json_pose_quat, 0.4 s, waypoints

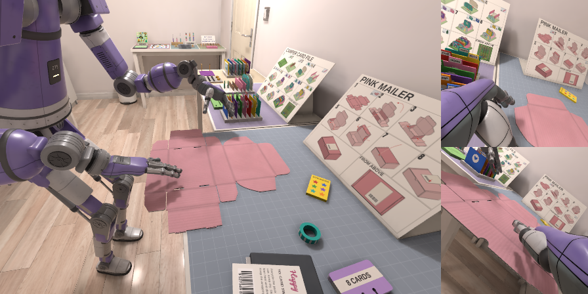R 353 -223 778, 22 5 -97, 91 35 22, 28, tips 56 104 74, 26 141 100, 4 153 102, -18 145 97. L 558 96 879, 18 -77 -61, -93 -33 15, 96, tips 15 12 123, 21 -101 126, 4 -105 126, -13 -106 121. Base. Camera 566 -644 1214, 0 83 -56, 100 2 3
{"right": {"position": [0.353, -0.223, 0.778], "rotation": [0.076, 0.565, 0.818, 0.083], "gripper": 0.028, "thumb": [0.056, 0.104, 0.074], "index": [0.026, 0.141, 0.100], "middle": [0.004, 0.153, 0.102], "ring": [-0.018, 0.145, 0.097]}, "left": {"position": [0.558, 0.096, 0.879], "rotation": [0.308, 0.751, -0.489, 0.318], "gripper": 0.096, "thumb": [0.015, 0.012, 0.123], "index": [0.021, -0.101, 0.126], "middle": [0.004, -0.105, 0.126], "ring": [-0.013, -0.106, 0.121]}, "base": [0.000, 0.000, 0.000]}

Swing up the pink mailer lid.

{"right": {"position": [0.316, -0.192, 0.767], "rotation": [0.079, 0.553, 0.814, 0.160], "index": [0.026, 0.144, 0.096], "middle": [0.005, 0.153, 0.102]}, "left": {"position": [0.560, 0.103, 0.883], "rotation": [0.405, 0.767, -0.386, 0.314], "index": [0.021, -0.105, 0.124], "middle": [0.004, -0.106, 0.125], "ring": [-0.013, -0.107, 0.122]}}
